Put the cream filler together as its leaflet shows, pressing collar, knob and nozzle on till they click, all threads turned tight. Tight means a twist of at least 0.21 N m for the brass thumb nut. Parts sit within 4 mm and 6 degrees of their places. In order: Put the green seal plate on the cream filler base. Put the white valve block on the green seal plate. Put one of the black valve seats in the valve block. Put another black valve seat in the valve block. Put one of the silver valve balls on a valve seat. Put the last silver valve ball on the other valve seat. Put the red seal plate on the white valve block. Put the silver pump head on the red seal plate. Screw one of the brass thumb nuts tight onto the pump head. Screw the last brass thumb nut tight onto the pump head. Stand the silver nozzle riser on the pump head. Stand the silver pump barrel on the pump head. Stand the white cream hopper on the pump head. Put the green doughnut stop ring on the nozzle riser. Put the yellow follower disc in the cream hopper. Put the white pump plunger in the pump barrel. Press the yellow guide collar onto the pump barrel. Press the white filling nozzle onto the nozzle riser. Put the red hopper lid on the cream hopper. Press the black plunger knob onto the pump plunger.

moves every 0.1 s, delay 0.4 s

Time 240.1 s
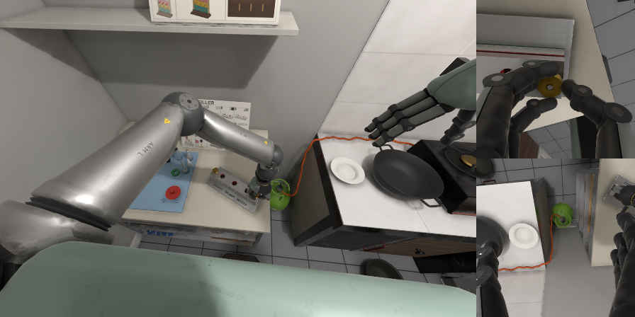C553 R586563312499600500400499510126t500425645i523574647m500574647r477574647e612491241 L516678328496600503581505442023t500515643i523495642m500474648r477496642e460560324

L497500499500509500500
L497499499500509500500
L497500499500509500500
L497500499500509499500e497501501
L496499498500509499500e495504502
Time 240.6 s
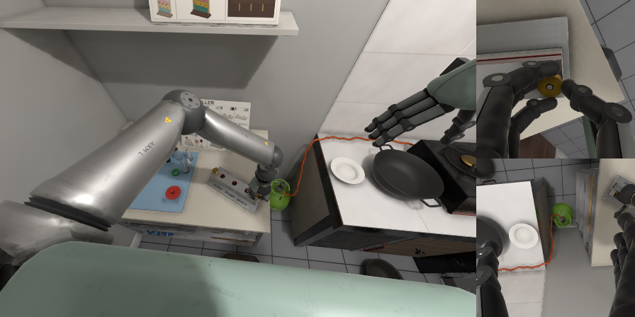C553 R586563312499600500400499510126t500425645i523574647m500574647r477574647e612491242 L516678328496600503572505431023t500515643i523495642m500474648r477496642e460559324

L496500498500509500500m500532488r500501500e495505501
L496500498499508500500
L496500498499508500500
L496500498500509500500
L496500498500510500500
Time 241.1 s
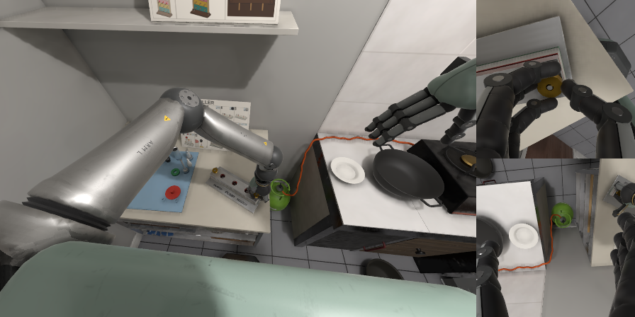C553 R586563312499600500400499510126t500425645i523574647m500574647r477574647e611491241 L515677328497600504561505421023t500515643i523496642m500474648r477497642e459558324

L495500498500515500500t500479491i500501500m500533487
L496500498500519500500t500480491m500532488
L497500499500514500500
Li500502499m500533487
hold
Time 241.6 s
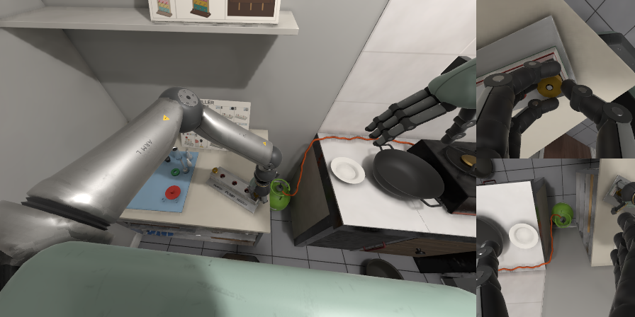C553 R586563312499600500400499510126t500425645i523574647m500574647r477574647e611491241 L515677327498600504550505414023t500515643i523496642m500474648r477498641e459557324

hold
L498500500499508500500
L497500499499515500500
L497500499500517500500i500500501
L496500499500517500500
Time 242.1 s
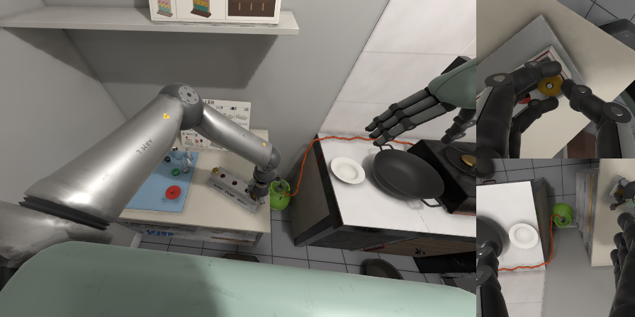C553 R586563312499600500400499510126t500425645i523574647m500574647r477574647e612491242 L515677327498600505532505405023t500514644i523497642m500474648r477498641e460555324

L497500499500511499500
L498500499t500480491i500501499
L499500499500502500500
hold
Lt500485494m500521493
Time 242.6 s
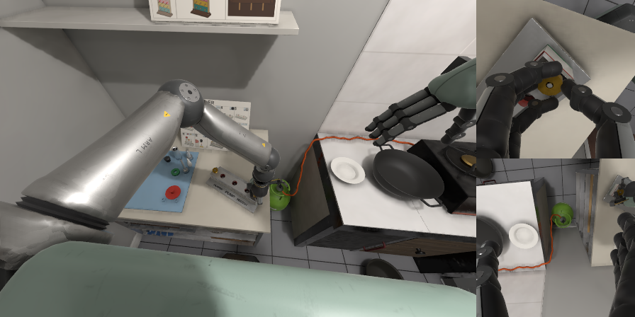C553 R586563312499600500400499510126t500425645i523574647m500574647r477574647e612491242 L514677327499600505510505401023t500515644i523497642m500474648r477498641e460553324

L499499499t500495498m500509498
L499498499t500501500i500499501m500500501
L499497499i500498501m500499500r500499500
L499497499t500501500r500498500
L499496499t500501500i500497501m500500499r500498500
L499496499t500503499i500495500m500498499r500496500
